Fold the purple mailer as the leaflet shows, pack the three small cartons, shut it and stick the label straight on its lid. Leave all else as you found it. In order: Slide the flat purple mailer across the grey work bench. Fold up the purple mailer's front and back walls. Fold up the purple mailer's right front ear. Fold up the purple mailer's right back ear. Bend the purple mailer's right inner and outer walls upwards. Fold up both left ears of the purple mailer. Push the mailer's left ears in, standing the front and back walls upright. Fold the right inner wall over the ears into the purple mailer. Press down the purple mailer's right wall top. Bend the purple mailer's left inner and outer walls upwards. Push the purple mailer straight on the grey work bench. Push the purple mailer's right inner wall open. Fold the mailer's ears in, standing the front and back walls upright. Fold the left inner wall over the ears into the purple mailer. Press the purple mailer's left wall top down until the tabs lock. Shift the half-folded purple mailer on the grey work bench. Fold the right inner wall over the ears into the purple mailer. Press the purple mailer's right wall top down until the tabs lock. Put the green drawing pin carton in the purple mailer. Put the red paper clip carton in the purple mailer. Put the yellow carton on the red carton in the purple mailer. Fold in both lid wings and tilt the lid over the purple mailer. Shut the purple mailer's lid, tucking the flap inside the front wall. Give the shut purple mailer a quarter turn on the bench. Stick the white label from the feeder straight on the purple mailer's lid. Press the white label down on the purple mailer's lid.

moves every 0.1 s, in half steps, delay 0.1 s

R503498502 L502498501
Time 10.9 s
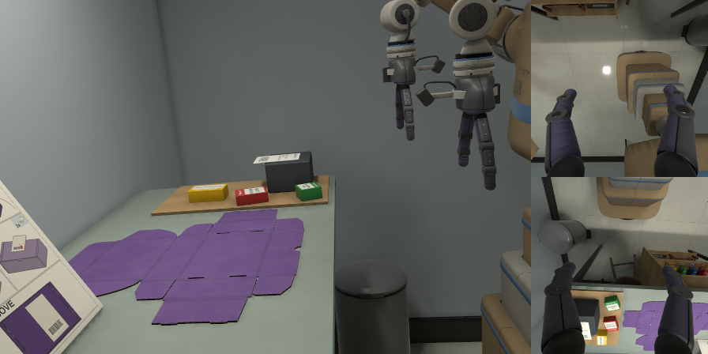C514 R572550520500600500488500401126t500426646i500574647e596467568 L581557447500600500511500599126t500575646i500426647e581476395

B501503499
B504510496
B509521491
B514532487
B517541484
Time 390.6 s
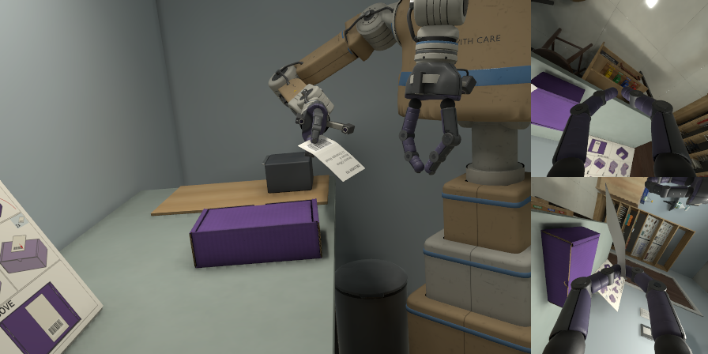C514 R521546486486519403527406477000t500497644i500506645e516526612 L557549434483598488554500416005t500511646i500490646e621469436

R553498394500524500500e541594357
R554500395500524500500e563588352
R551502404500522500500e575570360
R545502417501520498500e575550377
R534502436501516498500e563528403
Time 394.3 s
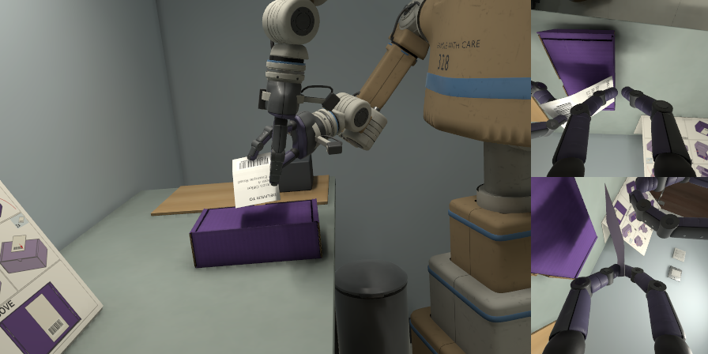C514 R490547470417520447499406466000t500495645i500506646e552551562 L498549445479598500499500400005t500511646i500490646e553469411

B505506486
hold
hold
hold
hold
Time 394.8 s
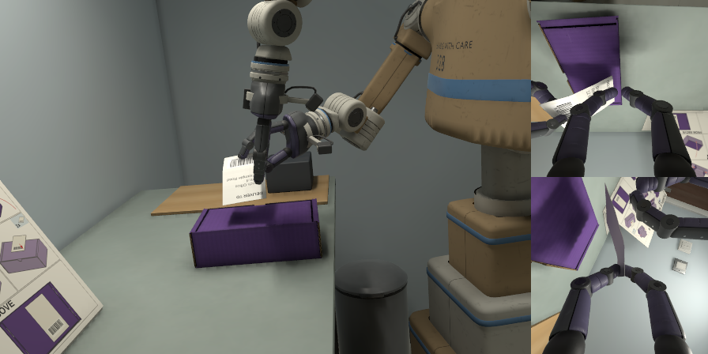C514 R487547474415520452498406466000t500495645i500506646e554551562 L494549448479598501493500400005t500511646i500490646e546469411

R495510504 L497498505
R491520506500498500500 L495498511500498500500
R490522508 L495498511
R494514506 L497498508500498500500
R498506503500498500500 L499498504
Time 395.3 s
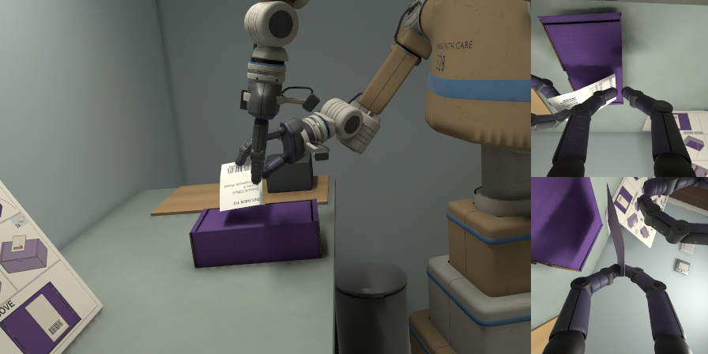C514 R485550474415520451498406466000t500495645i500506646e554551564 L492549449479598501494500400005t500511646i500490646e546470413

R502502501
R502498501 L502496501
hold
hold
hold
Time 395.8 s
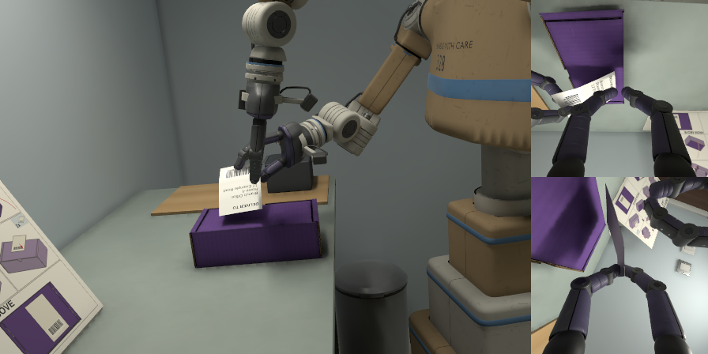C514 R485552475416520450498406466000t500495645i500506646e555551565 L492549450479598501495500400005t500511646i500490646e546470414

hold
hold
L502498501
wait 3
R502510497500502500500 L490520508502500508500
R504520493500504500500 L476540518501500517500
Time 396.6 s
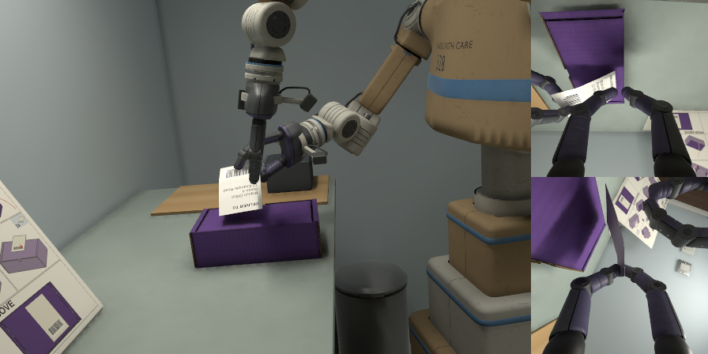C514 R485552475415520451498406466000t500495645i500506646e555551564 L491551451478597501494500400005t500511646i500490646e545471414

R504528493500504500500 L472552520501498520500
R504528498500504500500 L475548520502500518500
R503530502 L482546517502500516500
R504528505 L487542516501500513500
R504520505 L492536512
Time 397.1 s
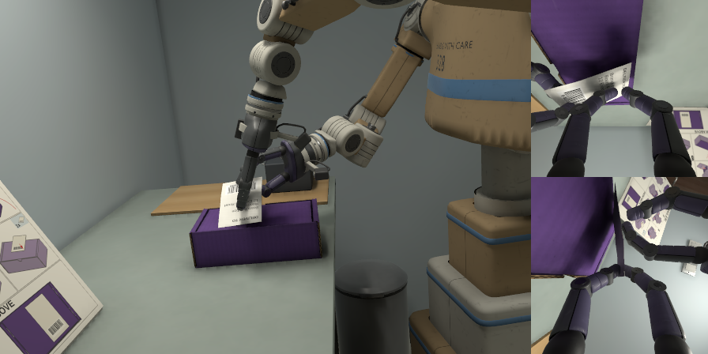C514 R485560474414520453497406466000t500495645i500506646e557554562 L484562455465594502495500400005t500511646i500490646e543478416

R502510504 L496530507499500504500
R502502501 L501526503
L502520501501500503500
L504518501i500501500
Rt500513493i500476486 L504518501t500497499i500507498
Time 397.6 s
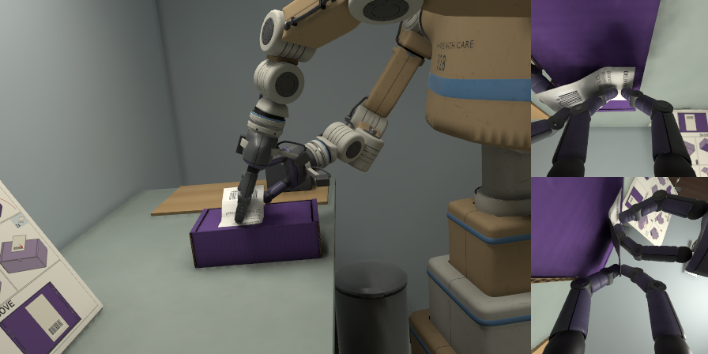C514 R485562475414520453497406466000t500495645i500506646e558554563 L483568457462592502495500400003t500510645i500490646e542483417

Rt500512494i500477487 Lt500493497i500514494
Rt500511495i500479488 Lt500488495i500521490
hold
Li500515492
Lt500491497i500514493
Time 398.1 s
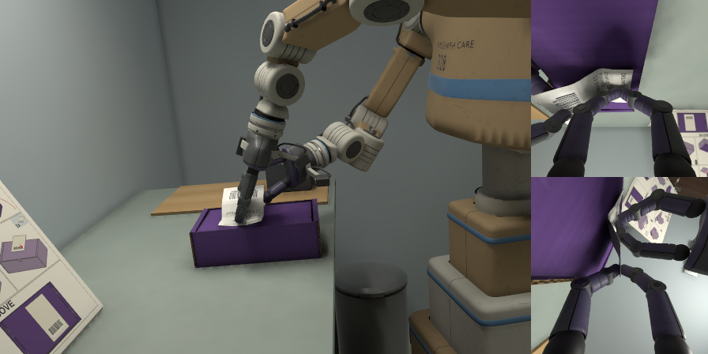C514 R485562475414520453497406466000t500495645i500506646e558554563 L483568456461592502495500400000t500507643i500496644e542484417

Li500513493
R500498500 Lt500492497
Lt500492498i500512494
R499496502
Lt500493498
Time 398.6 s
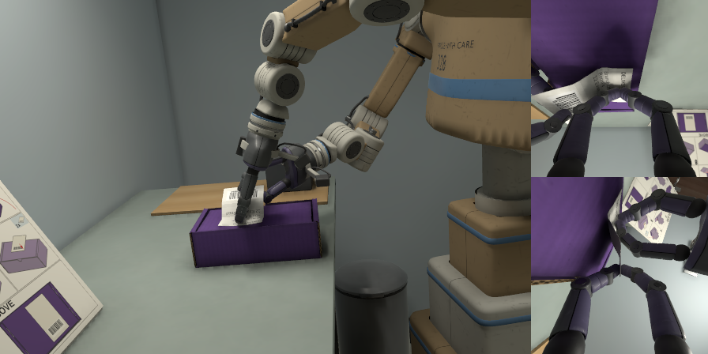C514 R485562475414520453497406466000t500495645i500506646e558554563 L483568456461592501495500400000t500507643i500496644e542484417

Li500511495
Rt500515492i500474484 Lt500494498i500510495
R501496498t500508496i500486493 Lt500495499i500508496
R501492496t500500499i500500501
R501488496t500498500i500502500 Lt500496499
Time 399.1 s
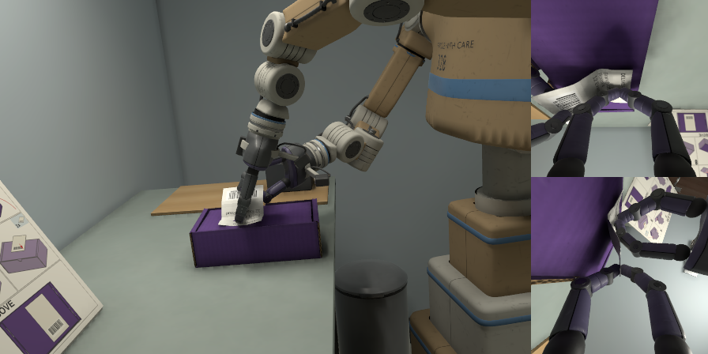C514 R485562475414520453497406466000t500495645i500506646e558554563 L483568456461592501495500400000t500507643i500495644e542484417

R501486496t500496500i500504500
R501486496t500499500i500501499
R501486496t500497500i500503500 Lt500495499
R501492503t500482501i500515501 Lt500494498i500510495
R502500516t500478501e496496517
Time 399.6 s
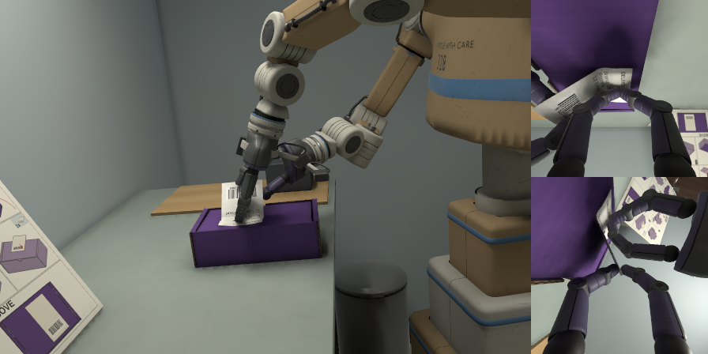C514 R485559473414520453497406466002t500491645i500510646e558554561 L483568456461592502495500400000t500507643i500495644e542484417

R502506530t500478500i500513500e499496528
R502506537t500485500e501498534 Li500511495
R503502540i500503500e505498537 Lt500494499
R502500542t500498499e504496538 L505514496t500493498i500514494
R501498539t500502499 Li500516493
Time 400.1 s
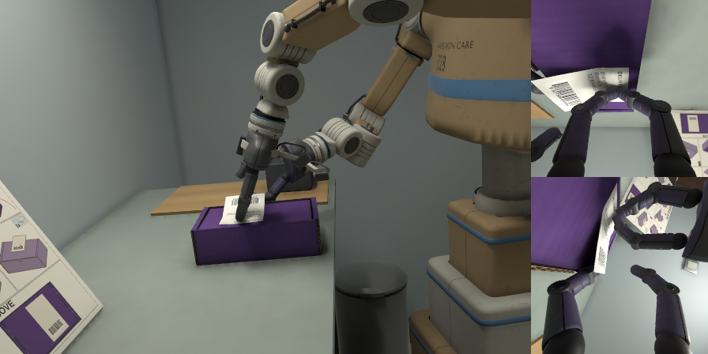C514 R485561480414520452497406466043t500464646i500524646e558553568 L483568458462592503495501400000t500505643i500493644e542484417

R501498527502502501500t500505499 Li500516493
R503498509t500508501 Lt500496498i500514494
Rt500508501 Lt500496499i500513495
Lt500497499i500512495
Lt500496499i500513495
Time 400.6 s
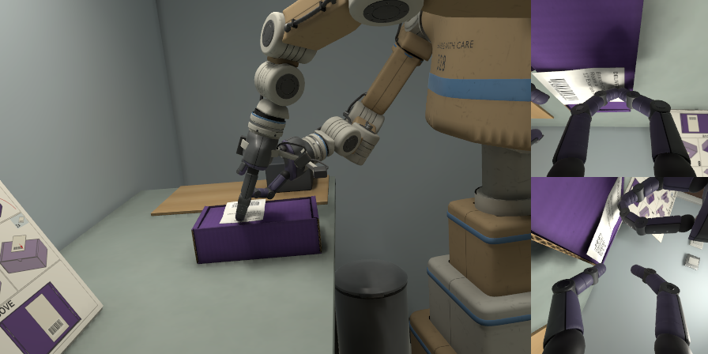C514 R485561485414520453497406466035t500473646i500525647e559553573 L483568458462592503495501400000t500504643i500493644e542484417

hold
hold
R502498497
R502498494
hold
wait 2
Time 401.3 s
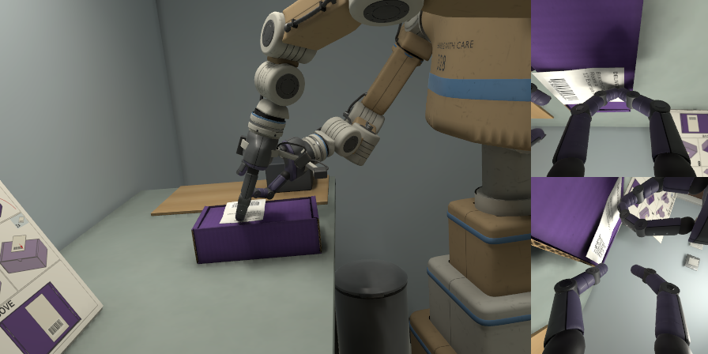C514 R485561484414520453497406466034t500474646i500525647e559553572 L483568458462592503495501400000t500504643i500493644e542484417

R507488507 L506492499t500498499i500510496
R515476517 L505472510t500505501i500502499
R524460525 L504466538t500512502i500491501
R532450528 L508476560500498500500t500513502i500487502
R533448526 L507490566t500510502
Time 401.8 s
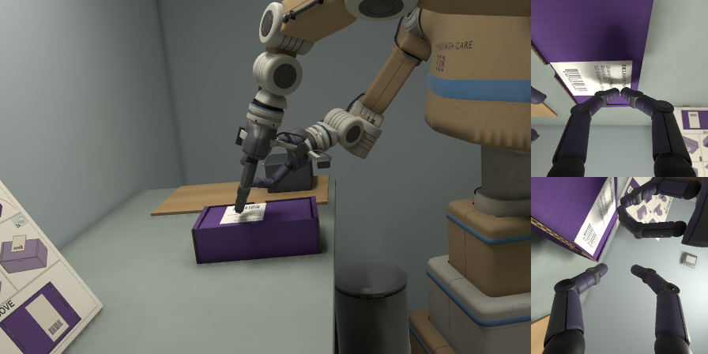C514 R488555488414520453497406466034t500474646i500525647e559553575 L483564462462593502495501400005t500512644i500491645e542482420

R527454520 L506502561
R517468514 L503510543500498500500
R510482507 L504516524
R506490502 L503524509
L503526502e501514510
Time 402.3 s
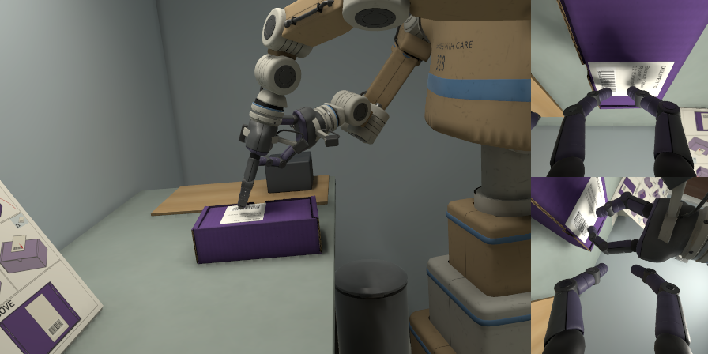C514 R493547493414520453497406466034t500474646i500525647e560552579 L484567474463593501497500400022t500519646i500481646e544485434

L501516498
hold
hold
Lt500502502
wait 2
R504496498 L507474497t500503502
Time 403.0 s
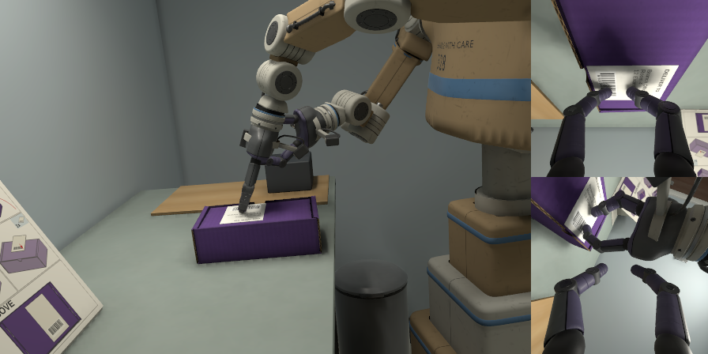C514 R493547493414520453497406466034t500474646i500525647e560552579 L484568474462593501497499400021t500518645i500481646e544486436

R506494499t500494500i500506500 L510440495502502497500t500510502i500493500
R516484505t500482500i500518500 L527420489501500491500t500520500i500481500
R528474511t500478500i500523500 L549424484500500486500t500527499i500472500
R535468513i500518500e506506494 L561432483499500480500
R535466513 L565442480500500478500e513446487
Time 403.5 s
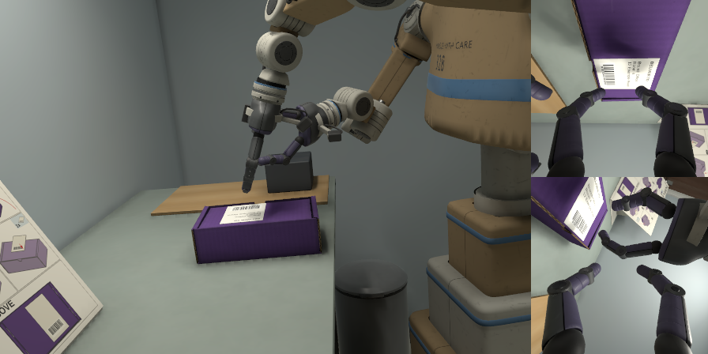C514 R495545494414520453497406466062t500460646i500538647e561553579 L489556473467595501496500400054t500537647i500467647e545476432

R532468514 L561450483500500478500e518446488
R526474512 L551460483499500480500e516456494
R521480509 L539470487499500483500e514468497
R514486504 L530478491500500488500e510476499
R509492501 L519488493e506486502
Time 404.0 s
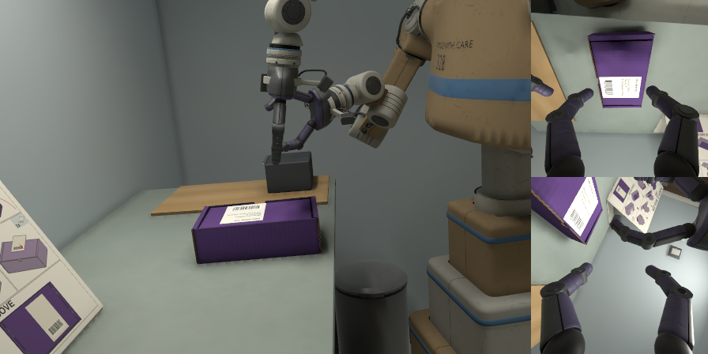C514 R502538498414520452497406466079t500452646i500547647e565556575 L502544469483599501496500400079t500548646i500453646e548464428

R506492499 L509492497499500497500e504492505
L507496497
hold
hold
hold
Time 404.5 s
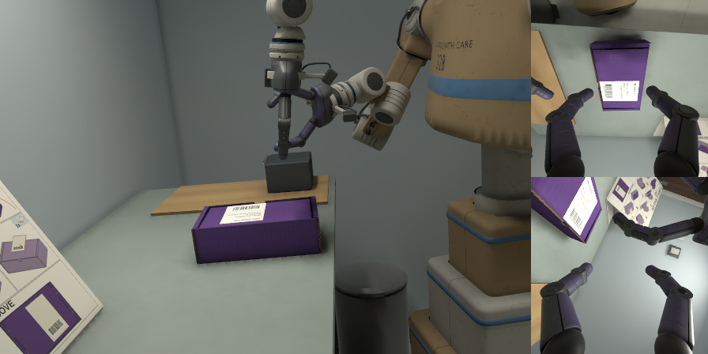C514 R503537498414520453497406466079t500452646i500547647e566557573 L505543469486599501496500400080t500548646i500453646e550462428

hold
R506496499
hold
R506496499
hold
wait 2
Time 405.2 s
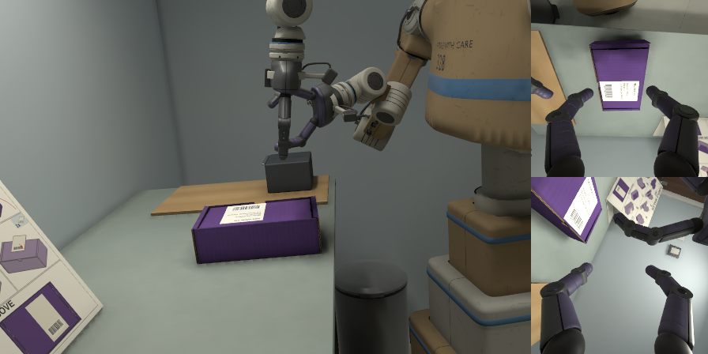C514 R503537498414520453497406466079t500452646i500547647e567558573 L505543469486599501496500400080t500548646i500453646e550462428

Le496510502
Le492518502
L494508498498500503500t500499500i500501500
L469534499494500513500
L447560504493500522500
L436572503490502527500
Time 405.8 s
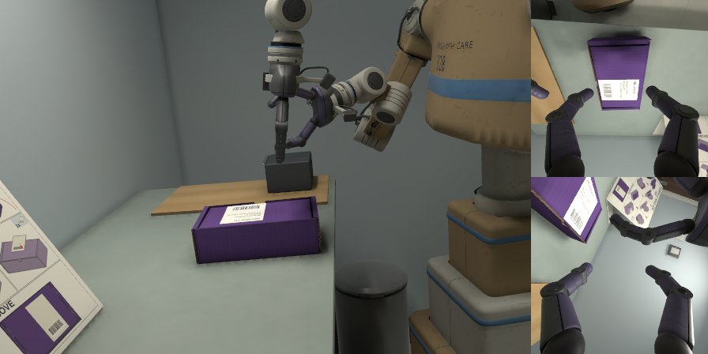C514 R503537498414520453497406466079t500452646i500547647e567558573 L500547469481598498496497400078t500548646i500453646e547468430

L438570503490502527500
L452558504492502523500
L467542503496500517500
L478532500498500511500
L485528497498500506500
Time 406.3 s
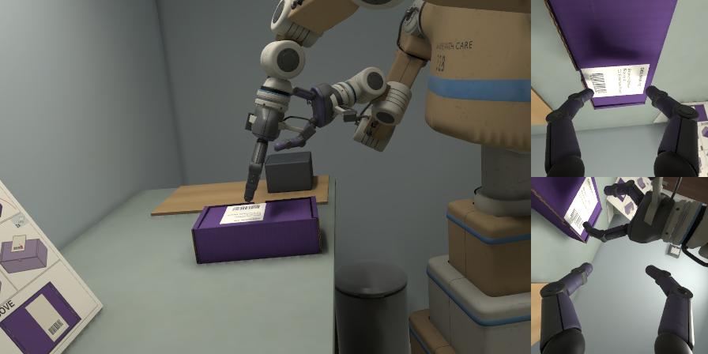C514 R503537498414520453497406466079t500452646i500547647e567558573 L488562470465593492496490401078t500547646i500453646e546478437

L493526500
L496524499
L499514497
R504496498 L501508496i500499501
hold
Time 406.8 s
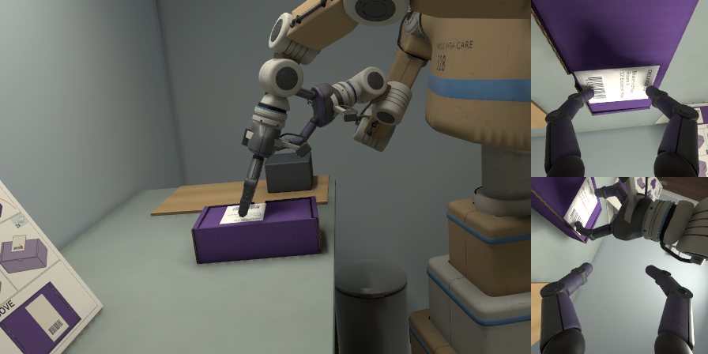C514 R504537498414520453497406466079t500452646i500547647e567558573 L485568470463592492496490401077t500547646i500454646e545483439

hold
L501490491
L501476484i500498502
L500480474
L504496469i500501500
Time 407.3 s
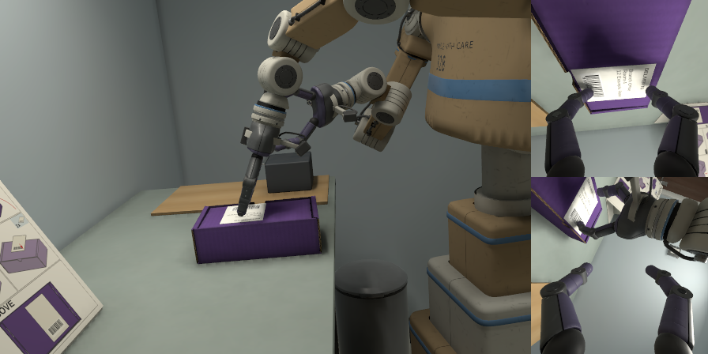C514 R503537498414520453497406466079t500452646i500547647e567558573 L484565468463592492496490401079t500548646i500452647e545480436

L504512476
L503520488
L503516495
L503504495
L505474496
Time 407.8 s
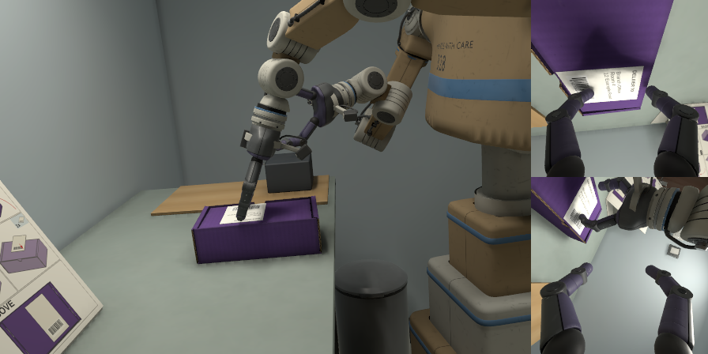C514 R504537498414520453497406466079t500452646i500547647e567558573 L484567465462592493496491401078t500548646i500453646e544481433

L511438498499500497500t500503500i500496501
L528418501503500492500i500497500
L548422503505500484500
L564434504507498478500
L567442503508498477500e514454485
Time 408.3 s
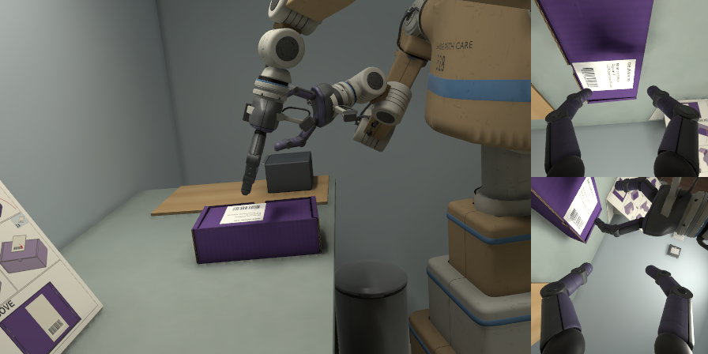C514 R503537498414520453497406466079t500452646i500547647e567558573 L489554465467594494496493400083t500550646i500450647e546472429

L562450504507498478500e518452490
L553458503506500480500e517460497
L539470502505500484500e511474498
L528478501502500489500e507488497
L519486500502500494500e503496499
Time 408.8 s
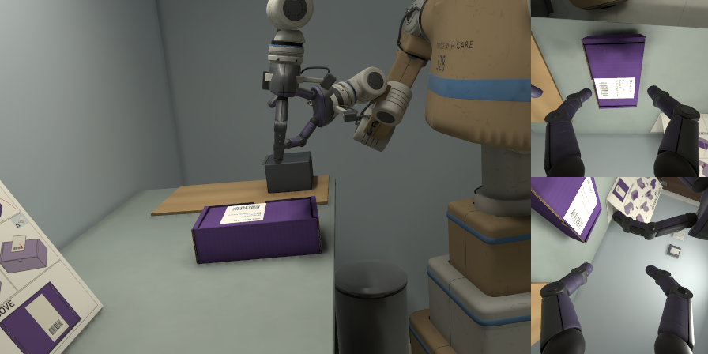C514 R503537498414520453497406466079t500452646i500547647e567558573 L503543466483599500496499400084t500550646i500450647e549462426

L512492500
hold
hold
hold
hold
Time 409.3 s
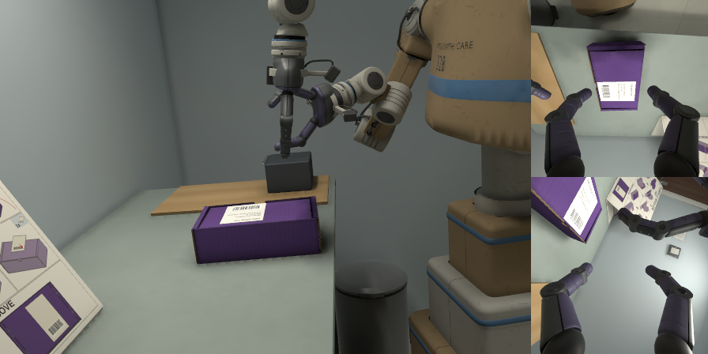C514 R503537498414520453497406466079t500452646i500547647e567558572 L506542466486599501496500400084t500550646i500450647e550461425

hold
hold
hold
hold
hold
